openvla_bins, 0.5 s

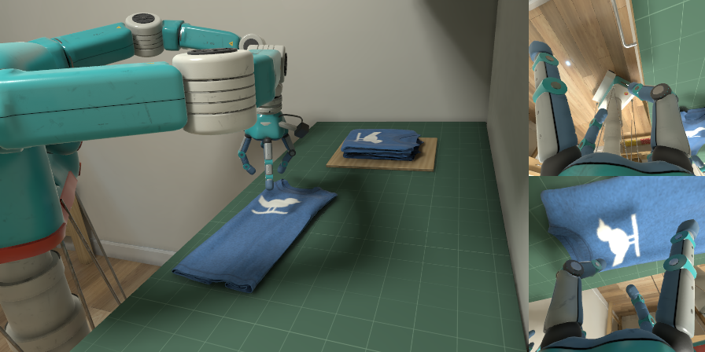R 5 -16 850, 0 89 46, -100 3 -5, 44, tips 0 -29 123, 92 0 112, 0 29 123, -96 0 108. L -27 -141 1157, 1 96 28, 100 -3 5, 45, tips 0 29 123, 95 0 110, 0 -29 123, -96 0 109. Base. Camera 393, -11 -92 -37

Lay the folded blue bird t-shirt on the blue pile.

131 130 121 128 143 134 101 128 126 128 128 128 128 128 130 128 128 128 128 125 132 119 128 121 125 100 128 130 128 128 128 128 128 126 128 128 128 128 128 128 128
